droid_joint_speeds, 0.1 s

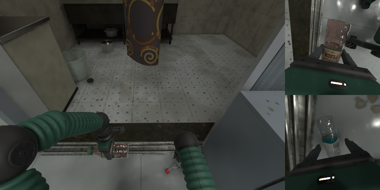R joints -8 83 -22 84 60 25 10, 489 -265 44, 0 0 -100, -89 -46 0, 96. L joints 23 24 30 119 -17 41 -72, 432 179 374, 0 0 -100, -100 -1 0, 69. Torso joints 73. Base. Camera 116 1 1067, 74 1 -67, 2 -100 0

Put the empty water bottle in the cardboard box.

[0.01, 0.04, 0.00, -0.04, 0.00, 0.00, 0.01, 0.13, 0.00, 0.00, 0.00, 0.00, 0.00, 0.00, 0.00, 0.39, 0.000, 0.000, 0.000, 0.00]
